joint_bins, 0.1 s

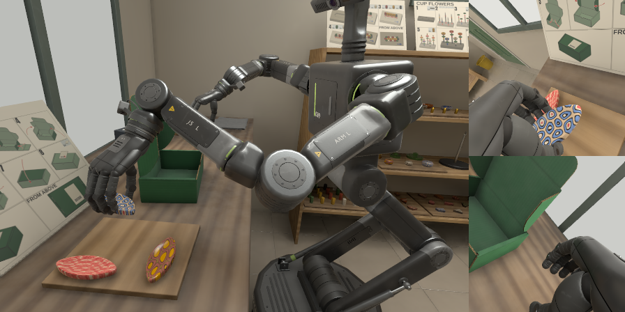R joints 125 69 -121 129 56 -45 55, 477 -222 931, 20 8 -98, 92 34 21, 50, tips 14 15 125, 21 79 125, 4 80 125, -12 80 122, -27 82 109. L joints 68 25 -41 79 15 -105 67, 642 281 888, 1 2 -100, -68 -74 -2, 41, tips 15 -19 124, 21 -75 125, 4 -75 125, -13 -73 122, -28 -72 109. Torso joints 218. Base. Camera 454 761 1167, -10 -93 -35, -99 10 4

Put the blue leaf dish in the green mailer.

128 128 128 128 128 128 128 132 128 128 128 128 128 128 128 128 128 128 128 128 128 128 128 123 132 130 146 134 124 123 69 128 128 128 128 128 128 128 129 127 128 128 128 128 128 128 128 128 128 128
